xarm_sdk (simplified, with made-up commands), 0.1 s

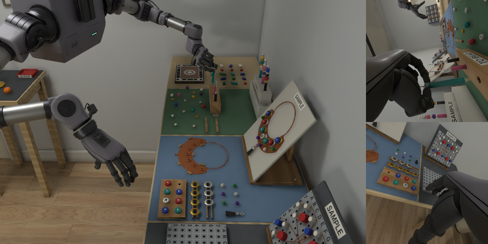R 430 -400 149, 0 0 -100, 100 0 0, 96, tips 15 -12 123, 26 105 124, 5 106 125, -16 106 122, -40 102 103. L 487 370 140, 92 -19 -34, 10 95 -28, 0, tips 15 -34 108, 22 -56 110, 5 -43 66, -12 -41 59, -27 -39 53. Base. Camera 879 -974 777, -32 77 -55, 93 38 -1
right.set_servo_cartesian([429.6, -399.9, 149.2, -180.0, 0.0, 90.0])
right.set_gripper_position(850)
right.move_thumb(15.0, -12.0, 123.1)
right.move_index(25.9, 105.4, 124.4)
right.move_middle(5.0, 106.3, 125.3)
right.move_ring(-16.1, 106.2, 121.7)
right.move_little(-39.7, 102.0, 103.2)
left.set_servo_cartesian([487.3, 370.3, 139.9, -140.5, 63.8, -149.2])
left.set_gripper_position(2)
left.move_thumb(14.8, -34.5, 108.0)
left.move_index(21.7, -56.0, 109.8)
left.move_middle(5.0, -43.3, 66.3)
left.move_ring(-11.5, -41.0, 59.0)
left.move_little(-27.4, -38.9, 53.3)
base.move(0.0, 0.0, 0.0)

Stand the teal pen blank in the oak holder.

right.set_servo_cartesian([430.1, -399.4, 149.1, -180.0, 0.0, 90.0])
left.set_servo_cartesian([488.3, 371.2, 134.4, -139.1, 65.8, -148.8])
left.move_thumb(16.5, -36.9, 107.0)
left.move_index(21.7, -52.8, 108.4)
left.move_middle(5.0, -43.3, 66.8)
left.move_ring(-11.4, -41.1, 58.9)
left.move_little(-27.2, -38.9, 53.2)
base.move(-0.1, 0.0, 0.0)
